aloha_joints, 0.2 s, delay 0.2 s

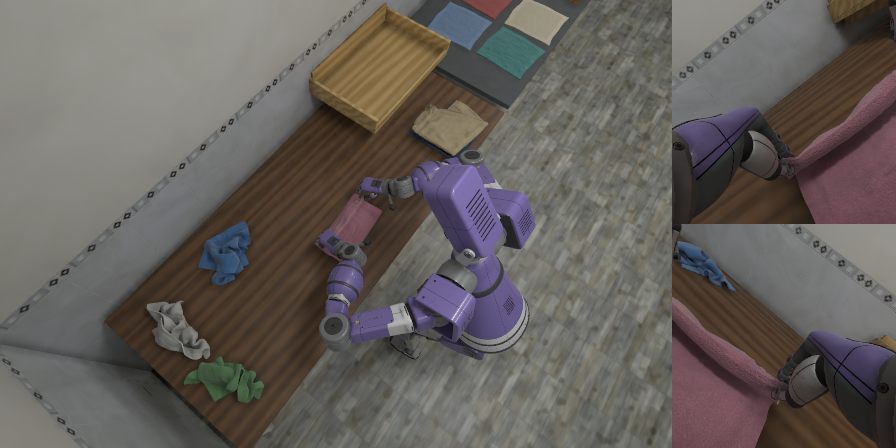R joints 78 49 -69 118 21 -63 61, 541 -113 90, 24 5 -97, 94 23 25, 0, tips 18 36 125, 22 52 126, 8 48 126, -13 46 122. L joints 101 55 -98 122 18 -62 84, 526 144 90, 25 -3 -97, -96 11 -25, 0, tips 15 -37 125, 22 -52 126, 3 -51 126, -12 -47 122. Torso joints 423. Base. Camera 160 604 1583, 24 -33 -91, -79 -62 2
[1.756, 0.954, -1.714, 2.138, 0.306, -1.081, 1.463, 0.00, 0.015, -0.037, 0.125, 0.022, -0.052, 0.126, 0.003, -0.051, 0.126, -0.012, -0.047, 0.122, 1.361, 0.851, -1.209, 2.063, 0.365, -1.092, 1.057, 0.00, 0.018, 0.036, 0.125, 0.022, 0.052, 0.126, 0.008, 0.048, 0.126, -0.013, 0.046, 0.122, 0.423, 0.000, 0.000, 0.000]

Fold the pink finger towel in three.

[1.622, 0.988, -1.729, 2.226, 0.033, -1.133, 1.584, 0.00, 0.019, -0.073, 0.108, 0.019, -0.030, 0.116, 0.005, -0.041, 0.120, -0.012, -0.047, 0.122, 1.208, 0.903, -1.209, 2.159, 0.109, -1.048, 1.180, 0.00, 0.019, 0.069, 0.109, 0.019, 0.032, 0.117, 0.005, 0.038, 0.121, -0.013, 0.046, 0.122, 0.423, 0.000, 0.000, 0.000]
